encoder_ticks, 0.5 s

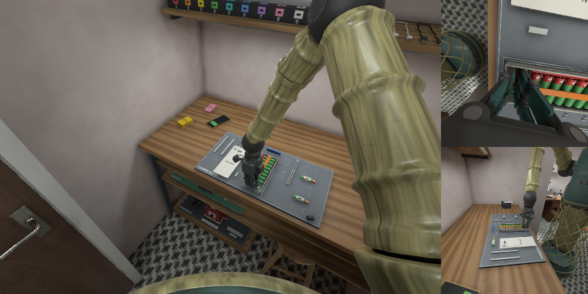R joints 120 4 9 105 -35 -24 -12, 682 -185 43, -7 -6 -100, 73 -68 -1, 10. Torso joints 794. Base. Camera 130 -6 797, 72 -5 -69, -7 -100 0
3412,2092,2151,3241,1651,1779,1910,10,794,0,0,2048

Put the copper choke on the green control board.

3412,2092,2152,3240,1651,1773,1906,25,793,0,0,2048
